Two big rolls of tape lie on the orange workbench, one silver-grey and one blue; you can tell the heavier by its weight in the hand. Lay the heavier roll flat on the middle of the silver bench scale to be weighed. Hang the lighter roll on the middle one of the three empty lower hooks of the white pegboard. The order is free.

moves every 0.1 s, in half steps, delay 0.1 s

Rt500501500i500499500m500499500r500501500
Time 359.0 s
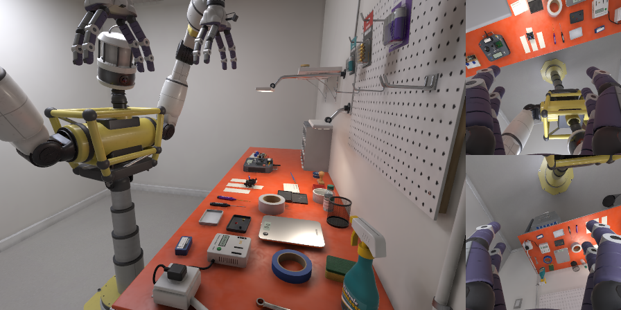C513 R398469467500600500553500585202t529383735i529616735m471616735r471384735e307442419 L480457550500600500448500415202t529617735i529383734m471383734r471617734e429431640

R503502500t500512500i500488500m500488500r500512500
R509506502e514506491
R519516503t500510499i500490499m500490499r500510499e529514483
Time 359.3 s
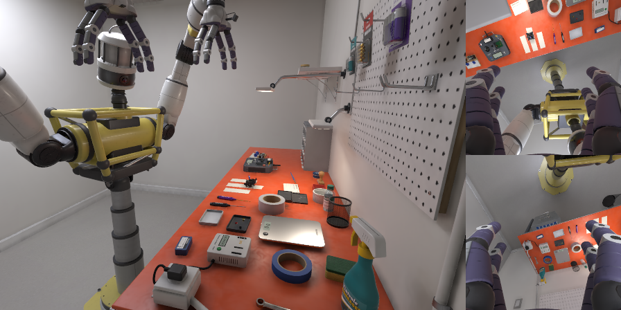C513 R398469467500600500553500585199t529388735i529612735m471612735r471388735e307442419 L480457550500600500447500415202t529617735i529383734m471383734r471617734e429431640

R530526503t500506499i500490499m500490499r500510499e536516481
R543538503500502500500t500505500i500489500m500489500r500511500e535510488
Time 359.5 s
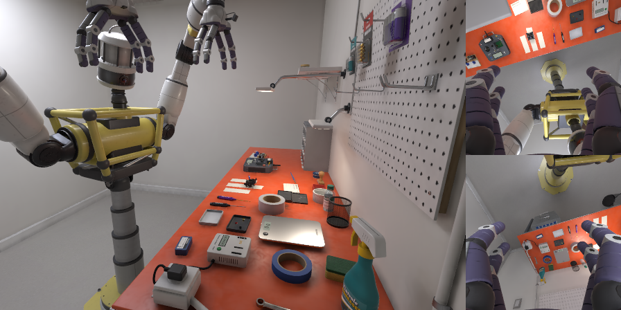C513 R400470468500600500553500585182t529396735i529604735m471604735r471396735e310443417 L479457550500600500447500415202t529617735i529383734m471383734r471617734e429431640

R554548509501506501500t500506500i500488500m500488500r500512500e535506497
R566558511503512500500t500508500i500488500m500488500r500512500e536504502
